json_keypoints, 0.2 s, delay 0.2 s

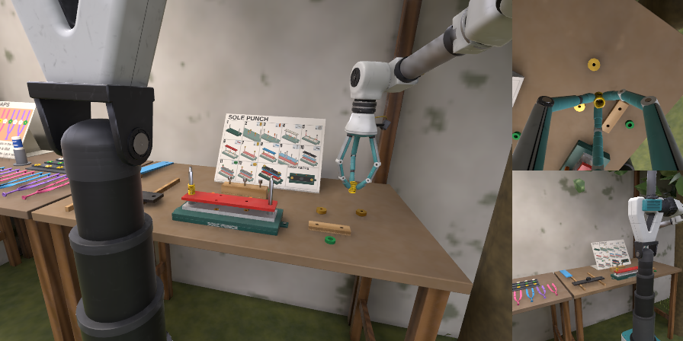R 435 -431 111, 1 -1 -100, -100 -3 -1, 14, tips 0 -11 199, 14 8 199, -11 7 199. Base. Camera -311 -327 351, 93 23 -29, 25 -97 4
{"arm": {"points": [433.2, -430.1, 230.9, 451.8, -430.4, 111.1, 417.6, -431.6, 110.7], "thumb": [0.0, -11.3, 198.9], "index": [14.1, 7.8, 199.2], "middle": [-11.0, 7.2, 199.0]}, "base": [0.0, 0.0, 0.000]}

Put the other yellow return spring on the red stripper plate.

{"arm": {"points": [380.6, -317.0, 277.2, 391.0, -316.8, 157.2, 370.7, -317.5, 157.2], "thumb": [0.0, -2.0, 195.9], "index": [-1.5, 0.0, 193.2], "middle": [2.5, 0.2, 194.0]}, "base": [-0.1, -0.1, 0.000]}
